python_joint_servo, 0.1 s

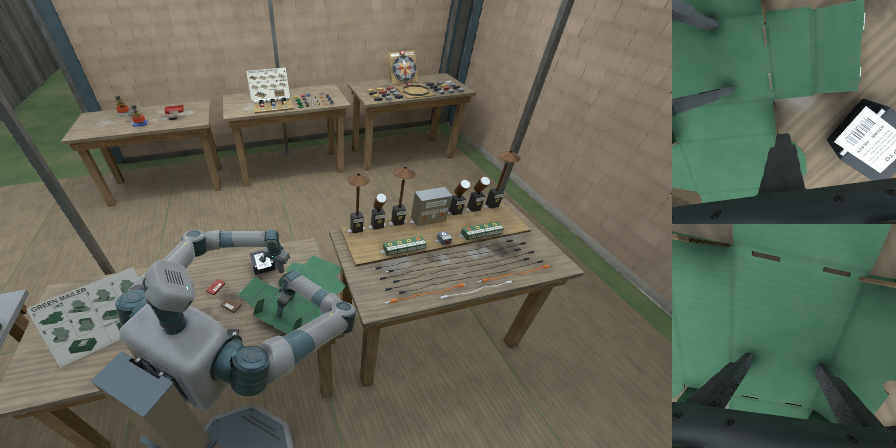R joints 67 19 -92 90 73 -66 -18, 578 31 18, 0 28 -96, -100 0 0, 100. L joints 77 25 -89 80 72 -79 57, 715 131 103, 14 0 -99, -1 100 0, 0. Torso joints 783. Base. Camera -248 -691 1474, 68 35 -65, 45 -89 -1
right.servo_j([1.165, 0.333, -1.604, 1.577, 1.266, -1.144, -0.317])
right.gripper.move(0.100)
left.servo_j([1.344, 0.430, -1.562, 1.397, 1.261, -1.378, 1.003])
left.gripper.move(0.000)
torso.move(0.783)
base.move(0.000, 0.000, 0.000)

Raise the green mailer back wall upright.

right.servo_j([1.155, 0.330, -1.610, 1.567, 1.262, -1.136, -0.325])
left.servo_j([1.292, 0.369, -1.586, 1.247, 1.214, -1.276, 0.941])
